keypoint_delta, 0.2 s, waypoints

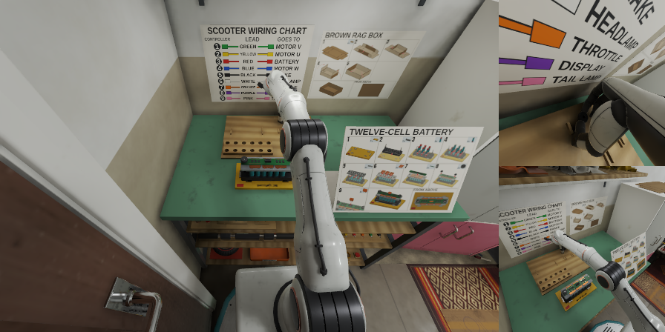R 204 629 879, 2 100 2, 78 -3 62, 8, tips 24 44 153, 25 86 155, 9 61 102, -14 57 91, -30 56 82. Base. Camera 635, 0 75 66, 100 0 0

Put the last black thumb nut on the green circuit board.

R500500500506499504494500493t501508497i501492497m500500495r500500496l501501497 B500500500
